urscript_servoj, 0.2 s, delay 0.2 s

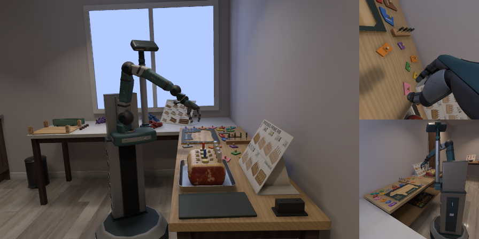R joints -54 2 120 16 -34, 361 398 234, 37 -7 -93, 18 98 0, 18, tips 15 24 124, 15 70 126, 6 44 74. Torso joints 605. Base. Camera 1857 -355 559, -90 39 -19, 40 92 -3
servoj([-0.9346, 0.0302, 2.0915, 0.2839, -0.5898])
rq_move(208)
set_thumb([0.015, 0.024, 0.124])
set_index([0.015, 0.070, 0.126])
set_middle([0.006, 0.044, 0.074])
set_torso([0.605])
set_base([0.000, 0.000, 0.0000])

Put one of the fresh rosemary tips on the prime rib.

set_middle([0.006, 0.044, 0.075])
set_base([0.000, 0.000, 0.2200])
